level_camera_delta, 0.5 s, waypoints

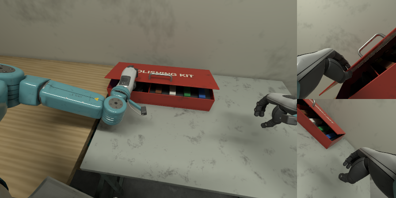R 375 404 267, 0 100 0, 10 0 100, 28, tips 15 25 124, 21 68 125, 4 68 125. L -59 404 469, 10 68 72, -10 73 -68, 8, tips 16 -37 122, 21 -60 124, 4 -61 124. Base. Head 20 49. Camera 1356, 0 75 66, 100 0 0

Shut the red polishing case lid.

R500500500500500500500t500500500i500500500m500500500 L499519495500500500498t500497499i500500500m500500500 B500500500
